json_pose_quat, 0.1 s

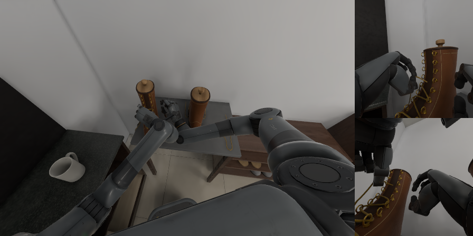R 627 -66 160, 84 52 -14, 28 -20 94, 3, tips 17 33 107, 25 61 109, 6 44 75, -13 40 67. L 594 34 174, 82 14 -55, -29 -73 -62, 0, tips 17 -40 108, 24 -49 109, 6 -45 65, -13 -42 58. Base. Camera 125 -21 630, 62 -17 -76, -27 -96 0
{"right": {"position": [0.627, -0.066, 0.160], "rotation": [0.224, 0.466, 0.593, 0.617], "gripper": 0.003, "thumb": [0.017, 0.033, 0.107], "index": [0.025, 0.061, 0.109], "middle": [0.006, 0.044, 0.075], "ring": [-0.013, 0.040, 0.067]}, "left": {"position": [0.594, 0.034, 0.174], "rotation": [0.227, -0.833, 0.287, -0.414], "gripper": 0.000, "thumb": [0.017, -0.040, 0.108], "index": [0.024, -0.049, 0.109], "middle": [0.006, -0.045, 0.065], "ring": [-0.013, -0.042, 0.058]}, "base": [0.000, 0.000, 0.000]}

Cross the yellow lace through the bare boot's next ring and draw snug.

{"right": {"thumb": [0.017, 0.032, 0.107], "index": [0.025, 0.060, 0.109], "middle": [0.006, 0.044, 0.074], "ring": [-0.013, 0.041, 0.066]}, "left": {"position": [0.598, 0.038, 0.173], "rotation": [0.184, -0.847, 0.269, -0.420], "thumb": [0.018, -0.044, 0.106], "index": [0.023, -0.045, 0.106]}}
